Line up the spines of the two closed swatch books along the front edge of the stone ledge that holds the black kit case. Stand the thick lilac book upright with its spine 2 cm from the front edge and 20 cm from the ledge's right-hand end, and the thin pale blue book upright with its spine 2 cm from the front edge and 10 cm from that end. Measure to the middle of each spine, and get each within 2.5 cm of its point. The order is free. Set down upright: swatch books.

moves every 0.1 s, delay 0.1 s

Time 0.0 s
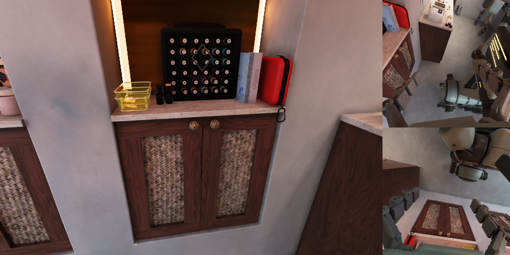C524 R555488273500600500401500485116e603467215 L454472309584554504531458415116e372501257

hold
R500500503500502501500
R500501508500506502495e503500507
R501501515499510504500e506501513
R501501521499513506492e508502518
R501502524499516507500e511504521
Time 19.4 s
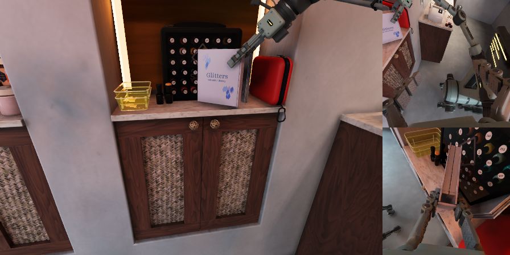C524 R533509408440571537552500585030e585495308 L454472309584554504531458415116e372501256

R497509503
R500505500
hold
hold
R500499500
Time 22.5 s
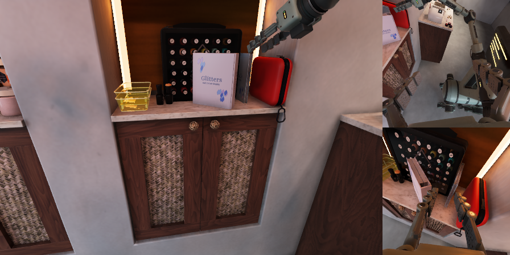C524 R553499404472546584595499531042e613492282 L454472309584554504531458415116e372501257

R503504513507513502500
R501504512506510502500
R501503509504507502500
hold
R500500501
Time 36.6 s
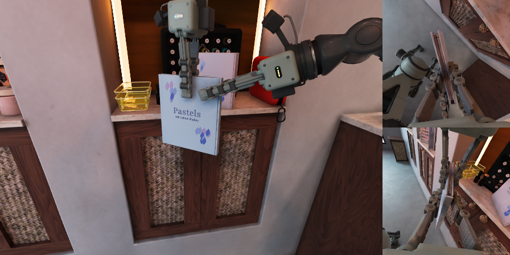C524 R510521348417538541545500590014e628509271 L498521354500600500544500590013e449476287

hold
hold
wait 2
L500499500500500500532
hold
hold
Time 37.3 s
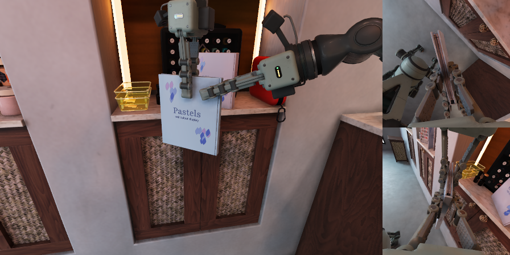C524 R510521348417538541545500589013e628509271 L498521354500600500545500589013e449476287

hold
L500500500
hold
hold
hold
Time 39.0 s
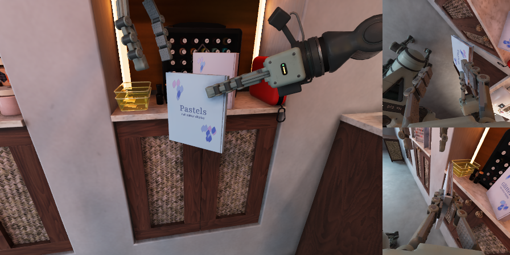C524 R518519352423538552556500583013e629510268 L475502343533594506541480589077e415470272

R537489516500517501500 L474496487501500489500
R539490517500518500500e507510487 L483497491501500493500
R538490518500518500500e506511491 L492499495500500497500
R538490518500518500500e505508492
R539489518500518500500
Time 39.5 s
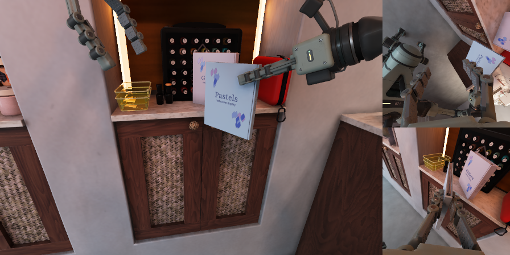C524 R537514360442538572578500563013e633515261 L469502339542591507539476589080e401473266

R539489517500518500500
R539489517501518500500
R538489518501518500500
R537490523500518500500
R533491530500517500500 L499500500
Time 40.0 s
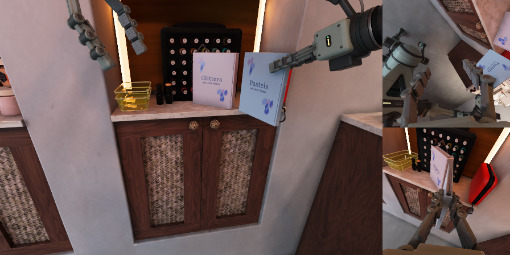C524 R560508372472538588595500530013e633513259 L469502339541591506539476589080e402473266

R523493539501514500500
R511496547501510500500e482469522
R501499551500506500500
R494500551500503500500
R491500550501502500500 L500500500
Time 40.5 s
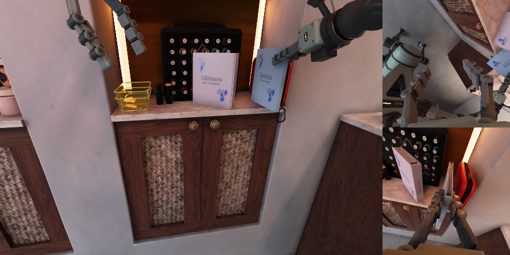C524 R564507395484538591598500517013e622497271 L469502339541591506539476589080e402473266

R491501548
R492503540501501500500
R494505530
R496507519
R497508510e495504509
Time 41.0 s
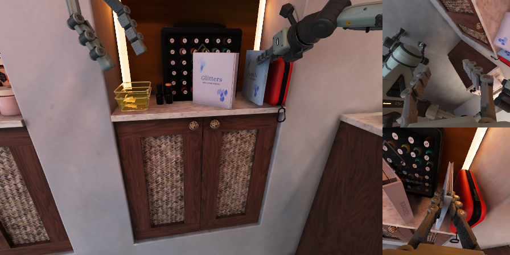C524 R561510415486538591599501515013e611491284 L469502340541591506539476589080e402473266

R498505504e499504505
hold
R499500500
hold
hold
hold
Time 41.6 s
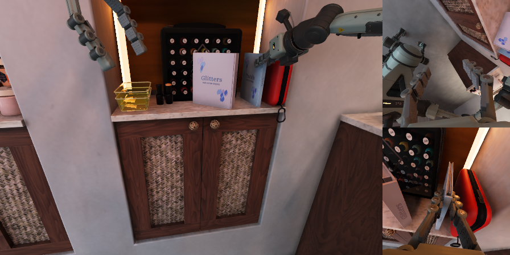C524 R560511416486537592599500515013e610492286 L469502340541591506539476589080e402473266

R500500500500500500525
hold
hold
hold
hold
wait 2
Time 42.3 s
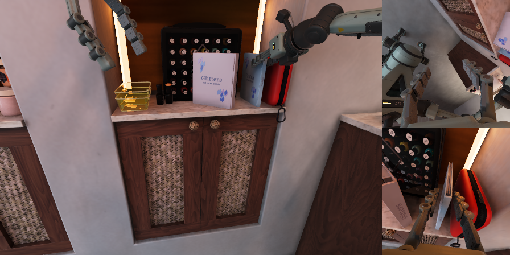C524 R560511416485537592599500516038e610492286 L469502340541591506539476589080e402473266

hold
R501499495
R502495487
R504491478
R505488470500500500503
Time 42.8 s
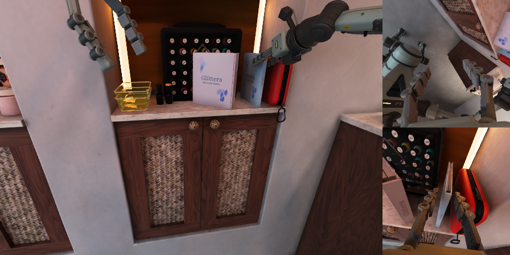C524 R561509411486537592599500515038e614492282 L469502340541591506539476589080e402473266

R507488464500500500516
R508490459
R509493457499500500534
R509495457e522521475
R508497463500500499526e519523480
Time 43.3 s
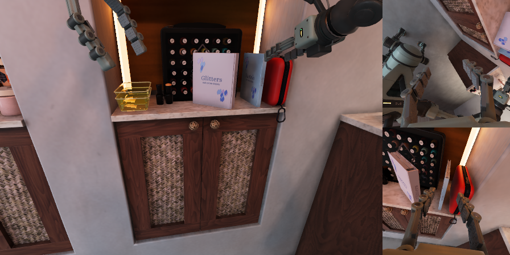C524 R565504389486537592599501515068e626499267 L469502340541591506539476589080e402473267

R506498473
R503498484499500500500
hold
R501500499
hold
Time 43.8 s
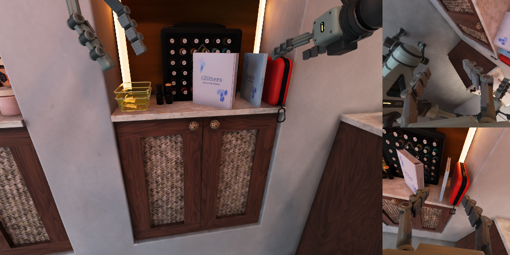C524 R567504381486537592599500515081e629504263 L469502340541591506539476589080e402473266

hold
hold
hold
hold
hold
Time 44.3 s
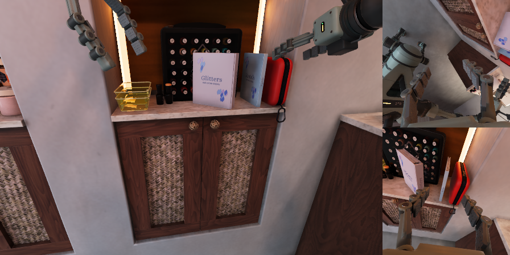C524 R567504381486538592599500515081e629504263 L469502340541591506539476589080e402473266

hold
hold
hold
hold
hold
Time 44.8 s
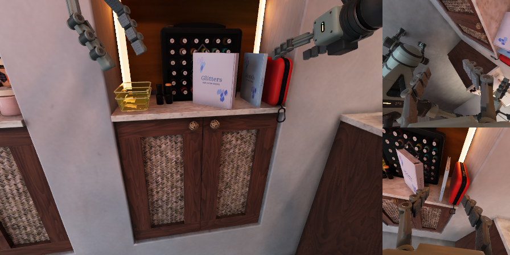C524 R567504381486538592599500515081e629504263 L469502340541591506539476589080e402473266

done
